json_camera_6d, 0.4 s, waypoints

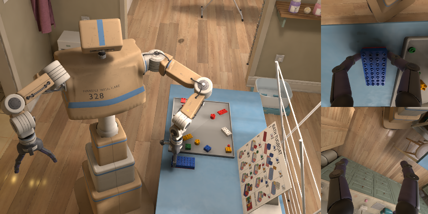R -499 232 1317, -5 75 66, 92 -23 33, 126, tips 0 -74 146, 0 74 147. L 77 290 1807, -4 76 65, 9 -65 76, 61, tips 0 38 145, 0 -40 146. Base. Camera 1431, 5 -75 -66
{"right": {"position": [-0.499, 0.232, 1.317], "rotation": [-0.396, -0.620, 0.677, 0.917, -0.229, 0.326], "gripper": 0.126, "thumb": [0.000, -0.074, 0.146], "index": [0.000, 0.074, 0.147]}, "left": {"position": [0.077, 0.290, 1.807], "rotation": [-0.995, -0.088, 0.039, 0.087, -0.647, 0.757], "gripper": 0.061, "thumb": [0.000, 0.038, 0.145], "index": [0.000, -0.040, 0.146]}, "base": [0.000, 0.000, 0.000]}

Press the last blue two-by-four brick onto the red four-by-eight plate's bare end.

{"right": {"position": [-0.500, 0.232, 1.317], "rotation": [-0.396, -0.619, 0.678, 0.917, -0.230, 0.326], "gripper": 0.126, "thumb": [0.000, -0.074, 0.146], "index": [0.000, 0.074, 0.147]}, "left": {"position": [0.078, 0.273, 1.791], "rotation": [-0.995, -0.095, 0.035, 0.089, -0.654, 0.752], "gripper": 0.070, "thumb": [0.000, 0.043, 0.146], "index": [0.000, -0.044, 0.146]}, "base": [0.000, 0.000, 0.000]}
